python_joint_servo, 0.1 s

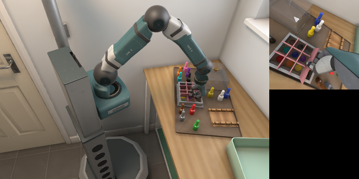R joints 27 36 106 37 25, 481 -179 74, -36 47 -81, 51 -63 -59, 0, tips 36 50 118, 21 48 120, 5 41 64. Torso joints 668. Base. Camera -179 -677 908, 36 61 -71, 85 -52 -2
arm.servo_j([0.463, 0.621, 1.855, 0.647, 0.437])
arm.gripper.move(0.000)
arm.move_thumb(0.036, 0.050, 0.118)
arm.move_index(0.021, 0.048, 0.120)
arm.move_middle(0.005, 0.041, 0.064)
torso.move(0.668)
base.move(0.000, 0.000, 0.000)

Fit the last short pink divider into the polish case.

arm.move_thumb(0.030, 0.052, 0.118)
arm.move_index(0.021, 0.047, 0.120)
arm.move_middle(0.005, 0.041, 0.063)
